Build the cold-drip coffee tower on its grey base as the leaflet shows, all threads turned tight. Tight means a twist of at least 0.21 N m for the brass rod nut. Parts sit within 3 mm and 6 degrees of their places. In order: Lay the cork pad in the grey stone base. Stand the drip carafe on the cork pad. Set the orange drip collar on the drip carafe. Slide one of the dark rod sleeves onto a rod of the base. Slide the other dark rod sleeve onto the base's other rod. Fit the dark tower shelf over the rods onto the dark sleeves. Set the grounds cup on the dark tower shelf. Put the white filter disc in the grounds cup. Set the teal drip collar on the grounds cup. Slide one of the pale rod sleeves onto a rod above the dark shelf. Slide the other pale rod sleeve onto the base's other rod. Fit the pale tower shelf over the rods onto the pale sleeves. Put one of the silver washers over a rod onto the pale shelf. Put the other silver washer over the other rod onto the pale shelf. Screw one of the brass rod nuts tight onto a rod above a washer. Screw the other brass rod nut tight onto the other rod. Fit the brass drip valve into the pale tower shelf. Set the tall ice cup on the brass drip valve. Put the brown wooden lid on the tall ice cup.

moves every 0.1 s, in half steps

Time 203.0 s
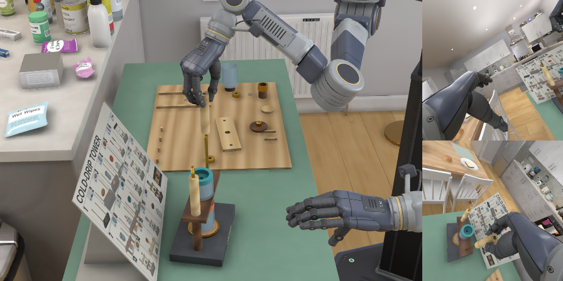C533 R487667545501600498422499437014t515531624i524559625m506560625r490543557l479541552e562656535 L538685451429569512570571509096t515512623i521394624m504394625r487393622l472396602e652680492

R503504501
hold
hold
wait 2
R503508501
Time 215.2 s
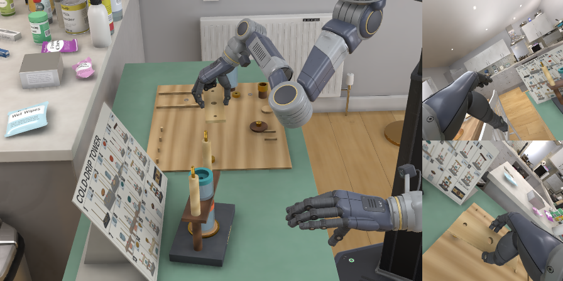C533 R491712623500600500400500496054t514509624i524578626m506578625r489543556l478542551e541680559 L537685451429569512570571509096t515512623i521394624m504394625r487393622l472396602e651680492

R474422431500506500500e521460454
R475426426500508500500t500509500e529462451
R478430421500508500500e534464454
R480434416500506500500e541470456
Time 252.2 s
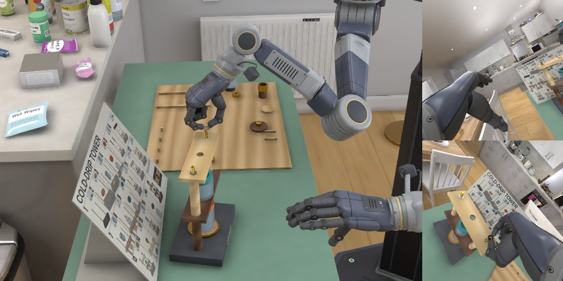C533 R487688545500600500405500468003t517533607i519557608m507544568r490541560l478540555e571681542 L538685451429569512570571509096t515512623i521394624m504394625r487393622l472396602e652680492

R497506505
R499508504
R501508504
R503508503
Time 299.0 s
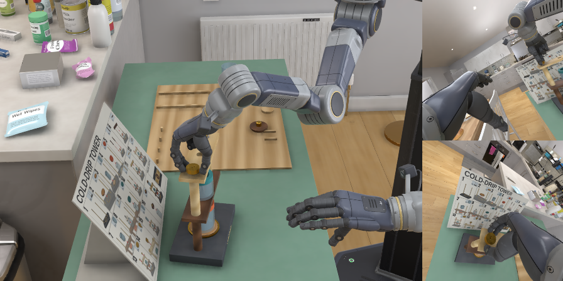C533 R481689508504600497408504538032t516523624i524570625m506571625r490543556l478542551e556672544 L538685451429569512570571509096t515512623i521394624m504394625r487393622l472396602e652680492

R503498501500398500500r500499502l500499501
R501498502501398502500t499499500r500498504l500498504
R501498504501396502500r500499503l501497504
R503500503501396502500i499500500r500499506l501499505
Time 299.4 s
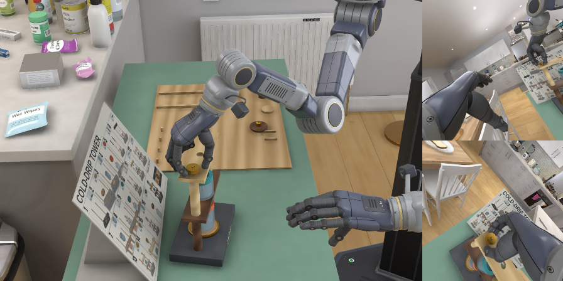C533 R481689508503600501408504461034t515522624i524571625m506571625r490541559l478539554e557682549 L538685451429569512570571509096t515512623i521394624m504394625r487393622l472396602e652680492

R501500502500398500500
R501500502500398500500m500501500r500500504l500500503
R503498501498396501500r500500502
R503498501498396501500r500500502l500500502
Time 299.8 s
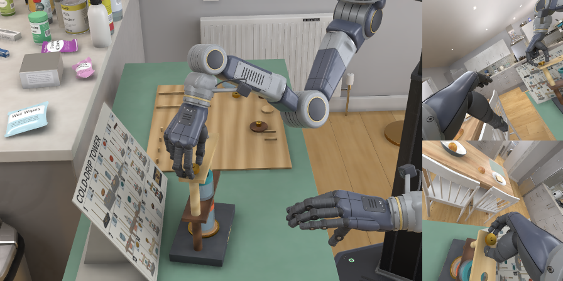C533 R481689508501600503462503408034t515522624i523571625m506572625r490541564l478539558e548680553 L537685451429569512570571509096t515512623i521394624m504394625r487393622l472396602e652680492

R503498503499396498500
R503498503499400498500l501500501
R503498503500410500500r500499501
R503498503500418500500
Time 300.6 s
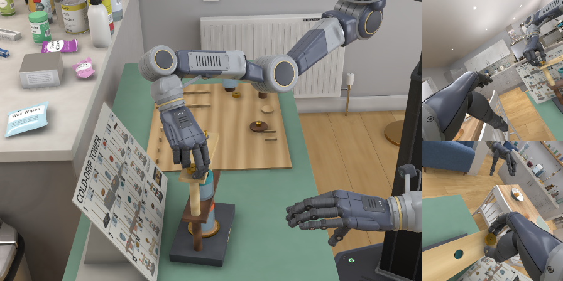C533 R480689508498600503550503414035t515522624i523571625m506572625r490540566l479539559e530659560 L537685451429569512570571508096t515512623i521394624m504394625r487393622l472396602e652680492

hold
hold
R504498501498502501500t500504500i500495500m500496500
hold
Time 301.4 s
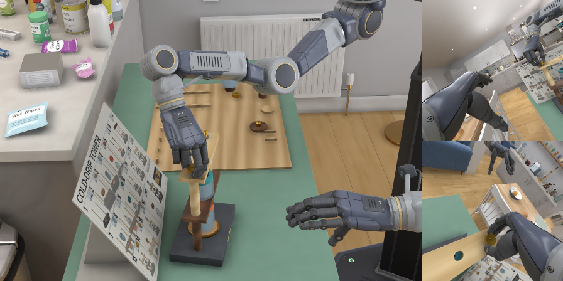C533 R480689508499600502547503412026t515525624i524565626m506566625r490540566l479539559e530660560 L537685451429569512570571509096t515512623i521394624m504394625r487393622l472396602e652680492

R503498501500528500500t501511497i499495498m499496498r500501498l500500499
R503498501500552500500t502522493i498489496m500491496r500500497l500500497e534548481
R504498501500576500500t503529490i498485495m500487495r500500497
R504498501502594499500t504527490i498485495r500500497l501500497
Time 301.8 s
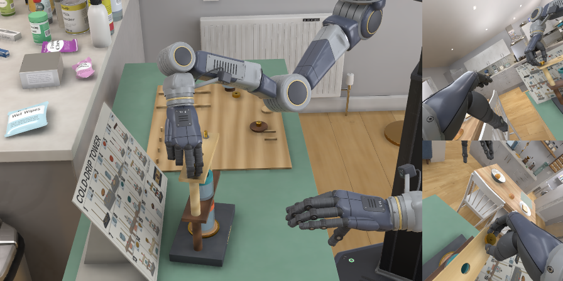C533 R480689508500600503503503400021t514528624i524564625m506565624r490540563l479539557e537671556 L537685451429569512570571508096t515512623i521394624m504394625r487393622l472396602e652680492

R504498501502600499500t504527490i498485495r500500497
R503498501500602500500t505526491r500500497l501501498
R503498501500602500500t505525491r500500497l500500498
R504498501502602499500t504523493i497487496m500489496l500500498e550520478
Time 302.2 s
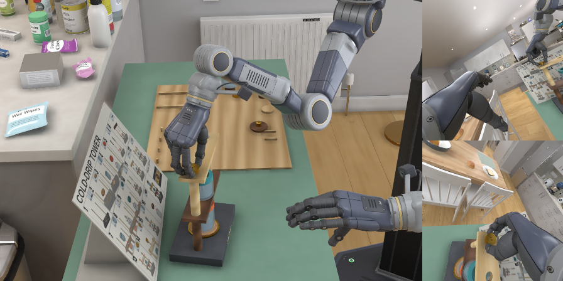C533 R480689508503600501432503427021t514529624i525564625m506565625r490540560l479540554e550682553 L537685451429569512570571509096t515512623i521394624m504394625r487393622l472396602e652680492

R504498501502602499500t504521493i497488496m500490496r500501497l500500498
R504498501502600499500t504520494l500501498
R504498501502600499500t504518495i498488497m499491497
R504498501502602499500t503517495r499501499l500501499
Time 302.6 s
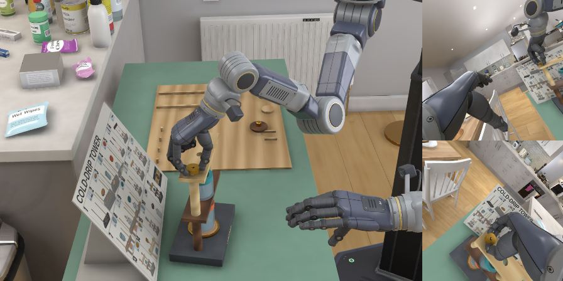C533 R480689508504600499400504494022t515528624i524565626m506565625r490541557l479541552e557682549 L537685451429569512570571508096t515512623i521394624m504394625r487393622l472396602e652680492

R504498501502602499500i498489497l500501499
R504498501502600499500m500492497r500501499
R504498501501592497500t503516495r500502499
R505498503501582497500
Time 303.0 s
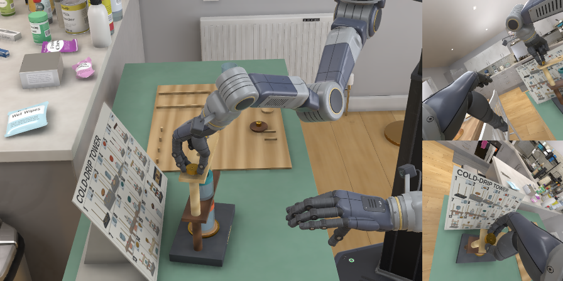C533 R480689508503600496421504562022t515528624i524565626m506565625r490543556l478542551e555670543 L537685451429569512570571508096t515512623i521394624m504394625r487393622l472396602e652680492

R505498503502564499500
R505498503502534499500t502517495
hold
Rt502518495i498488496
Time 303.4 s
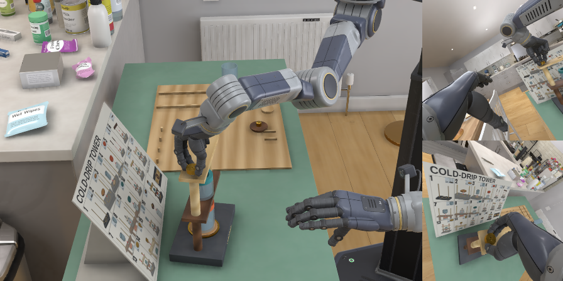C533 R480689508502600497437503578022t515528624i524565626m506565625r490543556l478542551e551660542 L537685451429569512570571509096t515512623i521394624m504394625r487393622l472396602e652680492

hold
Rt501511497i499493498m500495498
R505498503499498498500t500502500i500499500m500499500
R504498501499488498500t500499500i500501500m500501500
R504498501500464500500t500497500i500502500m500502500
R504498501498438501500t500497500i500503500m500503500
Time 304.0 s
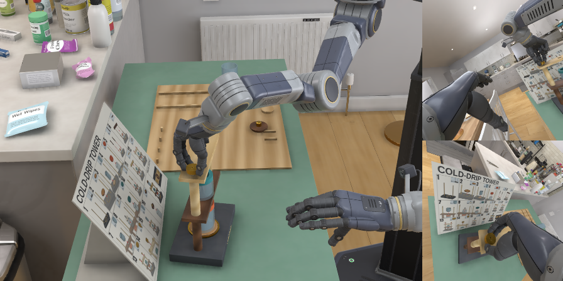C533 R480689508503600497428504569026t515526624i524567626m506567625r490543556l478542551e553664542 L537685451429569512570571508096t515512623i521394624m504394625r487393622l472396602e652680492

R503500501498416501500t500496500i500506500m500504500r500499501l500499501
R503500501501404502500i499505499m500504500r500500503
R503498503501398502500i500502499m501503500r500499504l501498505
R501498504501396502500m501501500r500497504l501499504
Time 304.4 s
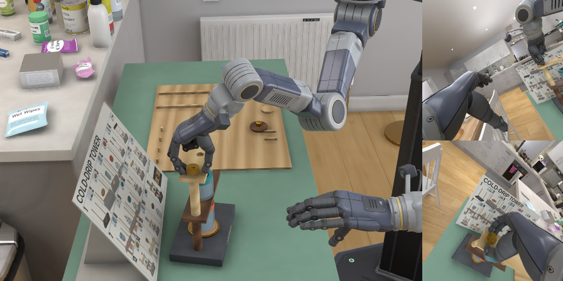C533 R481689508504600499400504507035t515523624i524573625m506572625r490542559l478540553e557680547 L538685451429569512570571509096t515512623i521394624m504394625r487393622l472396602e652680492

R499498504500398500500i500499500r500498505
R501498502500398500500r500500504l500500502e480506517
R501498502500398500500r500500504
R501500502498398501500r500500502l500500502
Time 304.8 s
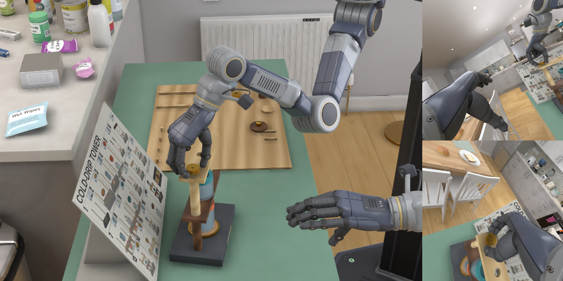C533 R481689508503600502424504435034t515522624i524572625m507572625r490541564l478540557e553682551 L538685451429569512570571508096t515512623i521394624m504394625r487393622l472396602e652680492

R503500503498396501500r500500502l500500502
R503498503500396500500r500500501
R501498504500398500500l500500501
R503498503500402500500l501500501
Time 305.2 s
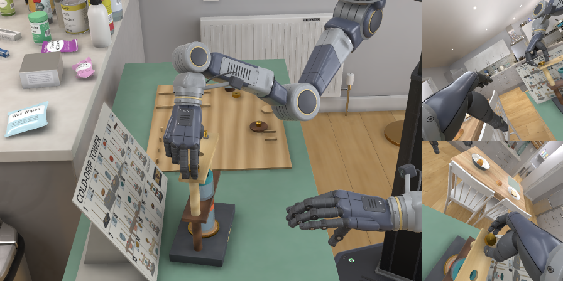C533 R480689508500600503492503400034t515522624i524572625m507572625r490540566l478540558e541675555 L537685451429569512570571509096t515512623i521394624m504394625r487393622l472396602e652680492

R503498503500412500500
R503498503499420498500
R505498503497444499500
R505496503498476501500
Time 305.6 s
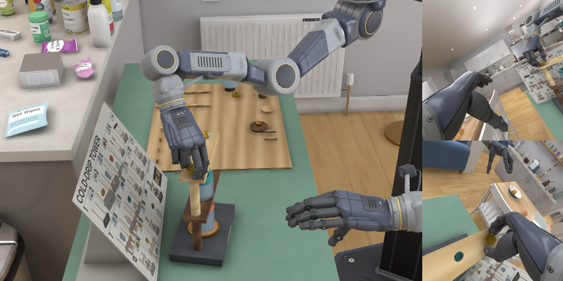C533 R480689508499600502548503412034t515522624i524572625m507572625r490540566l479540559e530660560 L537685451429569512570571509096t515512623i521394624m504394625r487393622l472396602e652680492

R505498503
R505498503500500500500
hold
hold
Rt500504500i500495500m500495500
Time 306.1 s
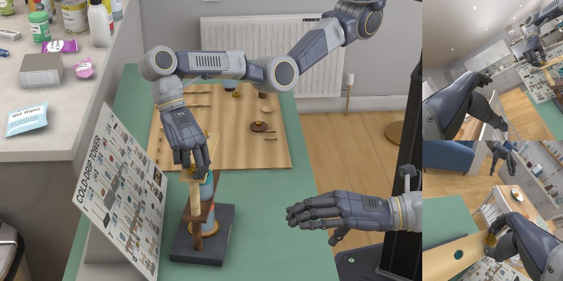C533 R481689508499600502550503414034t515522624i524572625m507572625r490540566l479540559e530659560 L537685451429569512570571509096t515512623i521394624m504394625r487393622l472396602e652680492

R503498501500502500500
R503498501500504500500t500504500i500495500m500495500
Rt500499500i500495500m500495500
R504498501500502500500t499500500i500499500m499500500
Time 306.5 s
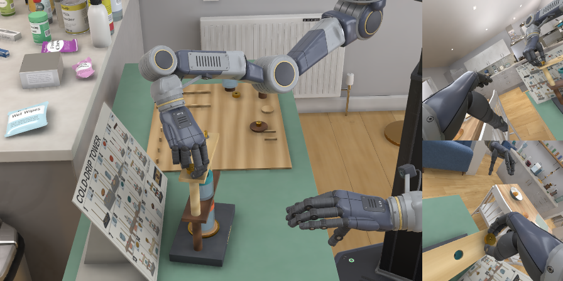C533 R480689508499600502549502413026t515525624i524566626m507566625r490540566l479540559e530659560 L537685451429569512570571508096t515512623i521394624m504394625r487393622l472396602e652680492

R505498503501504502500t501512497i499495498m499496498r500500499l500500499
R503498503501520502500t502525493i499491497m499491496r500500497l500500497
R503498501500542500500t503529490i498487496m500487495
R504498501500568500500r500500497l501500498e547558475
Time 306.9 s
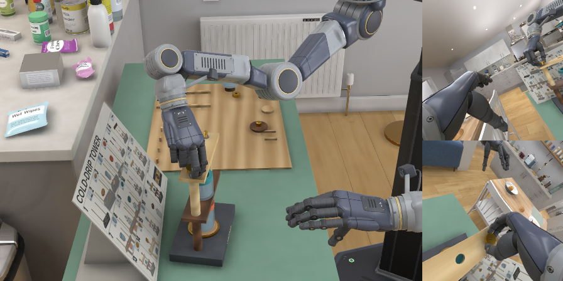C533 R480689508499600503533503406022t515528624i524566625m506565625r490540564l479540557e533665559 L537685451429569512570571508096t515512623i521394624m504394625r487393622l472396602e652680492

R504498501500588500500t503528490i498485496m500486495r500500497l501501498
R504498501500598500500l500501498
R504498501502602499500t503527490r500500497l500500498
R504498501501602497500t503525491i498487496m500488495r500500497l500500498
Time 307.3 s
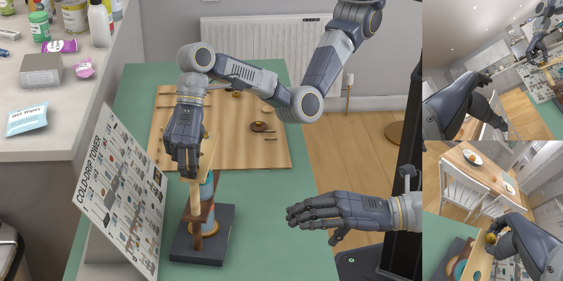C533 R480689508501600503463503407022t514528624i524565625m506565625r490540560l479540554e546679554 L537685451429569512570571509096t515512623i521394624m504394625r487393622l472396602e652680492

R504500501500602500500t503522492i498489496m500489495l500501498
R504500501502602499500t504520494i498490497m500490496r500501498l500501498
R504498501502602499500t504518494m499490496r500501498l500501498
R504498501502602499500t503517495i498490497
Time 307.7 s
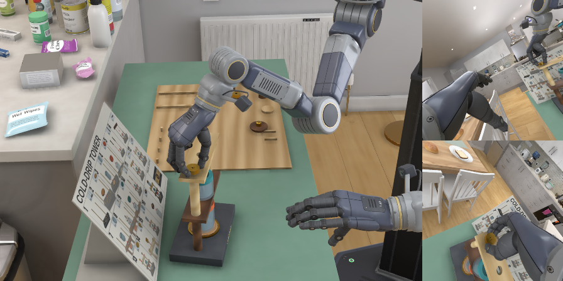C533 R480689508504600500409504459022t515528624i525565625m506565625r490541558l479541552e556683550 L537685451429569512570571508096t515512623i521394624m504394625r487393622l472396602e652680492

R504498501502602499500r499501499
R504498501502602499500t502518495
R504498501502602499500
R504498501502594499500t502520494i498489497r500502499
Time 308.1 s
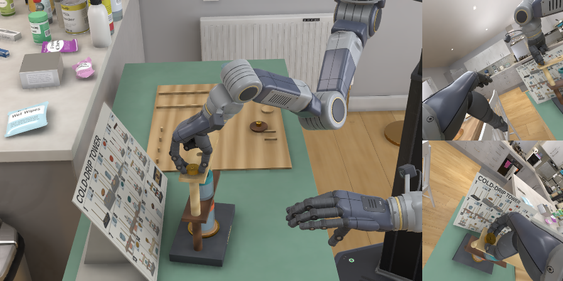C533 R480689508503600497406504535022t516528624i524565625m506565625r490542557l478542551e557675545 L537685451429569512570571509096t515512623i521394624m504394625r487393622l472396602e652680492

R504498501502584499500
R503498501501574497500
R503498501501548497500
hold
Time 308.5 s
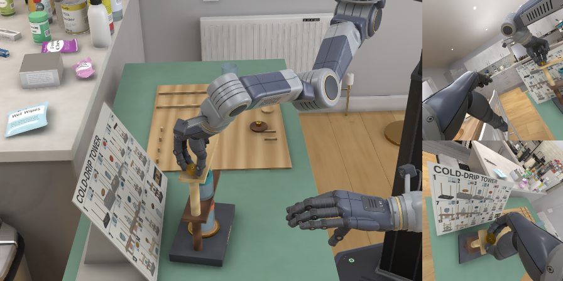C533 R480689508502600497436504577022t516528624i524565625m506565625r490543556l478542551e551660542 L537685451429569512570571509096t515512623i521394624m504394625r487393622l472396602e652680492

R503498503500502500500
hold
Rt502515495i498491497m500492497
Rt501506499i499497499m500497499
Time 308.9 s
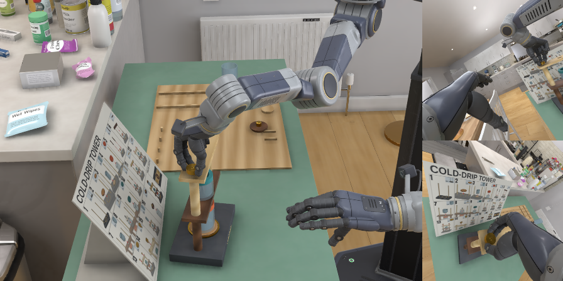C533 R480689508502600497437504578022t516528624i524565625m506565625r490543556l478542551e551660542 L538685451429569512570571509096t515512623i521394624m504394625r487393622l472396602e652680492

R504498501500494500500t500499500i500501500m500501500
R504498501500474500500t500498500i500502500m500502500
R503498501498450501500t500497500i500503500m500503500
R503500501498424501500t500496500i500504500m500504500
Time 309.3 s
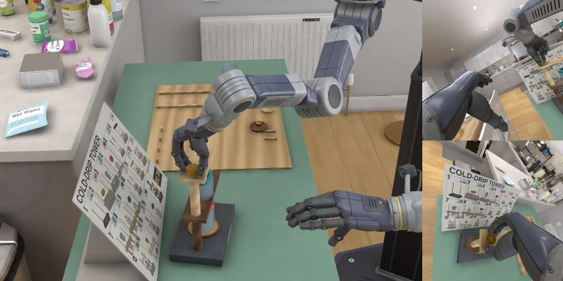C533 R481689508503600497418505558028t516525624i524569625m506568625r490543556l478542551e554667542 L538685451429569512570571509096t515512623i521394624m504394625r487393622l472396602e652680492

R503500501501406502500m500504500r500499502l500499501
R503498503501398502500t499498500m500503500r500498506l500498505e524562522
R503498503500396500500m501501500r500498504l500499504
R501498504501396502500i499500500r500497504l500499503
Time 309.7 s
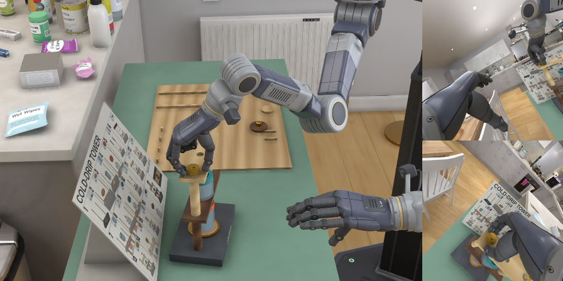C533 R481689508504600500401504484034t515523624i524571626m506572625r490541561l478540555e558680547 L538685451429569512570571508096t515512623i521394624m504394625r487393622l472396602e652680492

R501498504501396502500r500498504l501498503
R501498502500396500500
R501500502500396500500l501499502
R503500501498396501500r500501501l500500501
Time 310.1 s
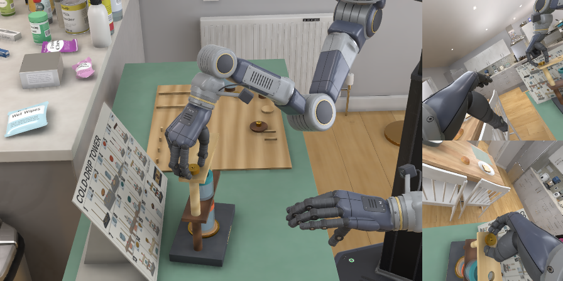C533 R481689508502600503442503419034t515523624i523571626m507572625r490539564l479538558e552682552 L538685451429569512570571509096t515512623i521394624m504394625r487393622l472396602e652680492

R503500503498396501500r500501501l500501501
R503498503500396500500r500501501
R503498501500396500500r500500501l500501501
R503498503499408498500r500500501
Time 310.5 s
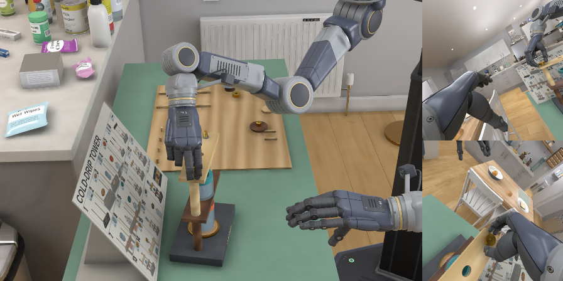C533 R480689508499600503515503401034t515523624i523571626m507572625r490540565l478539559e539672556 L537685451429569512570571509096t515512623i521394624m504394625r487393622l472396602e652680492

R504498505499424498500
R503498503500434500500
R505496503500456500500
hold
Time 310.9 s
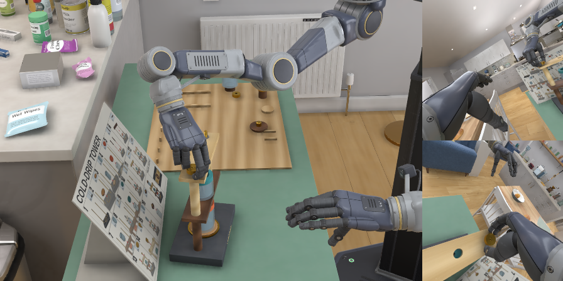C533 R480689508499600502553503415034t515523624i523571626m507572625r490540566l478539559e529658560 L537685451429569512570571508096t515512623i521394624m504394625r487393622l472396602e652680492

R505498503
hold
Rt500502500i500497500m500498500
Rt500505500i500495500m500490500
R504498501500502500500i500494500m500495500
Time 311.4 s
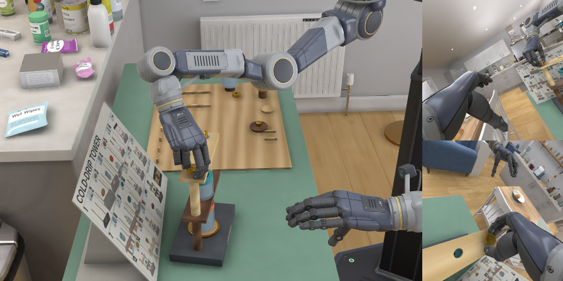C533 R480689508499600502553503415029t515524624i523569626m507568625r490540566l478539559e529657560 L537685451429569512570571509096t515512623i521394624m504394625r487393622l472396602e652680492

R505498503500504500500t500504500i500494500m500495500
Rt500503499i500498499
R503498501500502500500t501514496i499494498m499492497r500500498l501500499
R503500501500506500500t502522493i499491497m499489495r500500497l501500497
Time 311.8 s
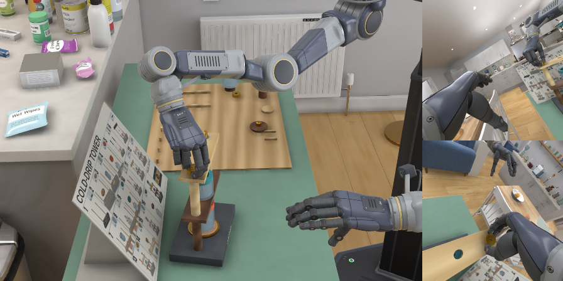C533 R480689508499600502551503414024t515526624i524565625m507565625r490540566l479539559e529658560 L537685451429569512570571509096t515512623i521394624m504394625r487393622l472396602e652680492

R503498503501524502500m499490496r500500497
R504498501501548502500i499491497m500490496r500500497l501500497e535552479
R504498501500572500500m500489496r500500497
R504498501499592498500t503523493i498490497m500488495r500500497l500500498
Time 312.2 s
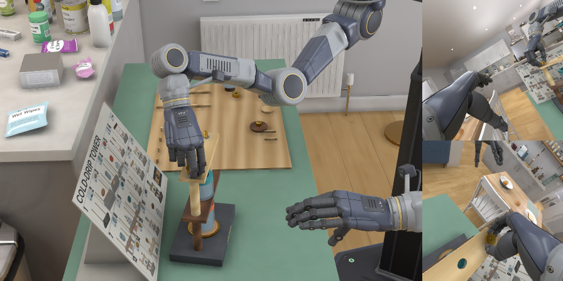C533 R480689508499600503519503402022t514527624i524564625m506565625r490540562l479539555e536669556 L537685451429569512570571509096t515512623i521394624m504394625r487393622l472396602e652680492

R504498501500600500500t504525492i498489497m499487495r500500497l500500498
R503498501502602499500t505528490i498487496m499485494l500500498
R503498501502602499500r500501497l500501498
R504498501500602500500t505526491
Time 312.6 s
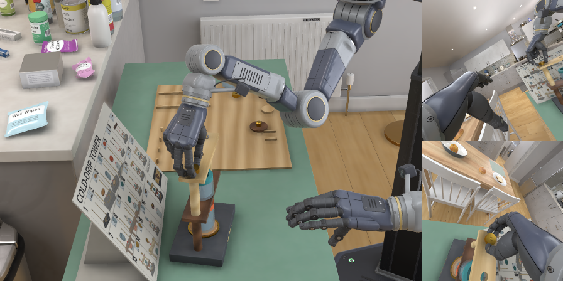C533 R480689508502600502445503416021t514528624i525564625m506565625r491540558l479540553e549681553 L537685451429569512570571508096t515512623i521394624m504394625r487393622l472396602e652680492

R504498501500602500500t505525491i497488496m500486494l500501499e548514479
R504498501502602499500t505524492r499501499l500501499
R504498501502602499500t505523492i497489496m500487494
R504498501502600499500t505522493m500487495r500501499l500501499
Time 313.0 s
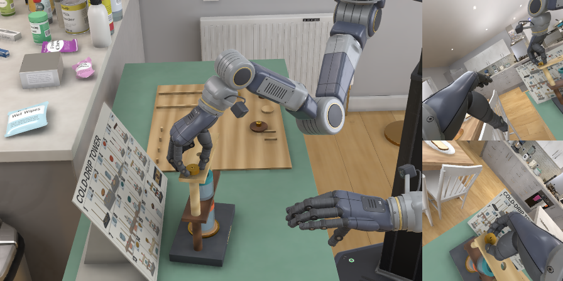C533 R480689508504600499402503479021t514528624i524565625m506565625r490541557l478541552e558682549 L537685451429569512570571509096t515512623i521394624m504394625r487393622l472396602e652680492

R504498501502568499500r500502499
R504498501502528499500t504522493m499488495
hold
hold
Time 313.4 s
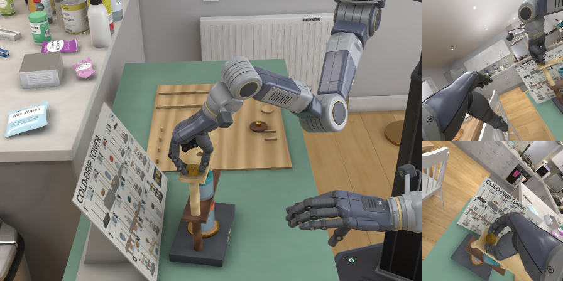C533 R480689508503600498401504510021t515528624i524565625m506565625r490543556l478542551e558679546 L537685451429569512570571509096t515512623i521394624m504394625r487393622l472396602e652680492

R504498501502510499500
R504498501502522499500
R504498501500532500500t503523492i498487496m500487495
R504498501500536500500
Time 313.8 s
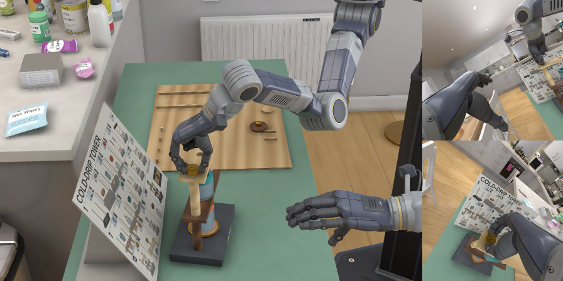C533 R480689508503600498403503525021t515528624i524565625m505565625r490543556l478542551e558677545 L537685451429569512570571509096t515512623i521394624m504394625r487393622l472396602e652680492

R504498501502524499500
hold
hold
R503498503499510498500
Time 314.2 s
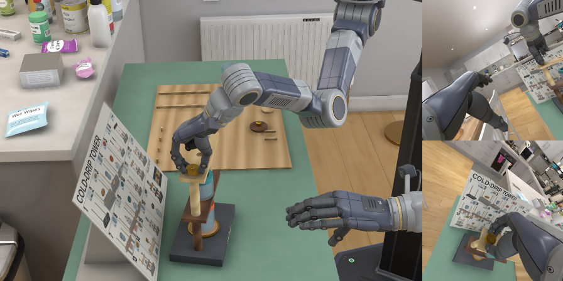C533 R480689508503600498406503535021t514529624i524565625m505565625r490543556l478542551e557675544 L537685451429569512570571509096t515512623i521394624m504394625r487393622l472396602e652680492

R503498503499522498500
R505498503500534500500
R505498503500538500500
R505498503500524500500
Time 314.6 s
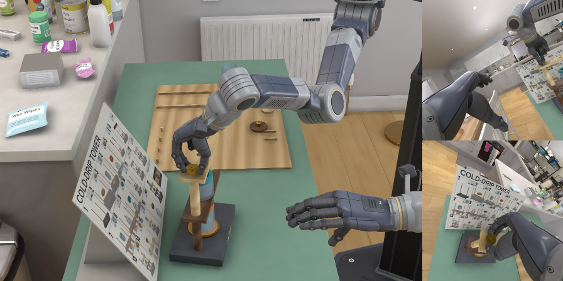C533 R480689508503600497416504555021t514529624i524565625m506565625r490543556l478542551e555670543 L537685451429569512570571509096t515512623i521394624m504394625r487393622l472396602e652680492

hold
hold
Rt504517495i498491497m500490496
R503498503499494498500t501506499i499497499m500497499
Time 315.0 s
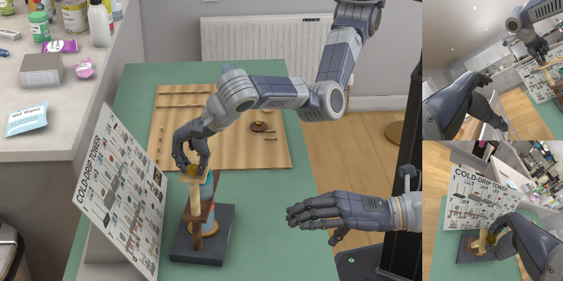C533 R480689508502600497418504557022t514528624i524565625m506565625r490543556l478542551e555669543 L537685451429569512570571509096t515512623i521394624m504394625r487393622l472396602e652680492

R503500501499474498500t500499500i500501500m500501500
R504500501500452500500t500498500i500502500m500502500
R504500501500430500500t500497500i500503500m500503500
R503500501500414500500t500496500i500503500m500504500
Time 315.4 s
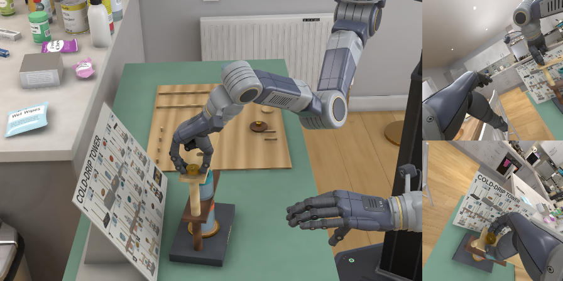C533 R481690508504600499402504519028t514525624i524569625m505568625r490543556l478542551e557677545 L538685451429569512570571508096t515512623i521394624m504394625r487393622l472396602e652680492

R501498502500408500500i500503500m500504500r500498504l500498504
R501498502499406503500m501504500r500499504l500499503
R503498501499406503500m501502500r500498507l501498506
R501498504500406500500m501500500e477500513
